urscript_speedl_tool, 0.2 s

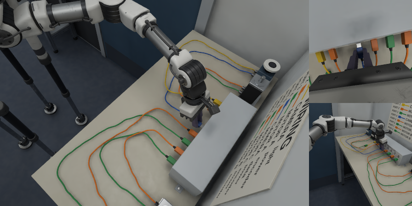R 189 694 332, 26 94 -22, -64 -1 -77, 16. Camera 751, 4 86 50, 100 -5 0

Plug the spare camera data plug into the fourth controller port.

speedl(in_tool([0.047, 0.001, 0.018, 0.00, 0.00, 0.00]), a=5)
rq_move(255)
